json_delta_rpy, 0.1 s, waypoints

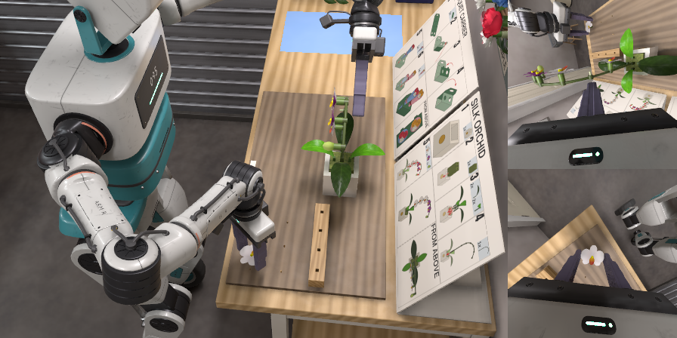R 371 -209 53, 0 0 -100, -73 69 0, 55. L 577 42 271, 1 -77 -64, 0 64 -77, 0. Base. Camera 549 -896 1149, -15 64 -75, 99 16 -6

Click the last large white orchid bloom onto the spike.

{"right": {"position": {"x": 0.1, "y": 0.2, "z": 17.2}, "rotation": {"roll": -0.5, "pitch": -0.1, "yaw": 0.3}, "grip": 0.40}, "left": {"position": {"x": 0.0, "y": 0.0, "z": -0.1}}, "base": {"forward": 0.0, "left": 0.1, "turn_left": 0.0}}
